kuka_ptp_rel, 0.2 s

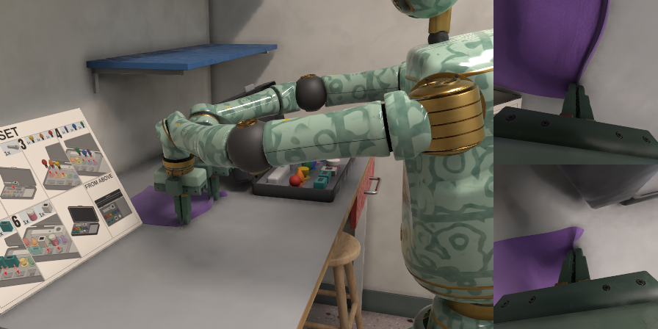R joints 96 9 -96 52 -135 108 -79, 637 -132 15, 0 -23 -97, -100 0 0, 3. L joints 90 4 -82 47 110 -99 -18, 642 42 15, 0 -10 -99, -100 0 0, 3. Torso joints 218. Base. Camera 136 1093 469, 31 -91 -27, -95 -31 -1

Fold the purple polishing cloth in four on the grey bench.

R: PTP_REL {A1 0.00, A2 0.00, A3 0.00, A4 -0.29, A5 0.06, A6 -0.09, A7 -0.24}
R: GRIP(5.4)
L: PTP_REL {A1 0.04, A2 -0.27, A3 0.06, A4 -0.57, A5 -0.02, A6 0.00, A7 -0.30}
L: GRIP(6.0)
